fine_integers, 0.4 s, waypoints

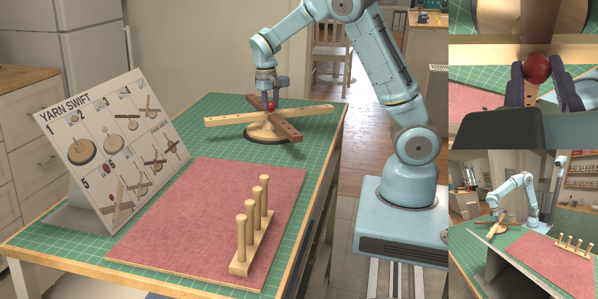R 502 -122 102, -7 6 -100, -67 -74 0, 28. Base. Camera 152 1213 551, 32 -86 -40, -94 -34 -2
50197,-12164,10242,-29017,11115,1319,2829,0,0,0

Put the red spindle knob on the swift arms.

50194,-12162,10240,-29020,11104,1315,4329,0,14,0
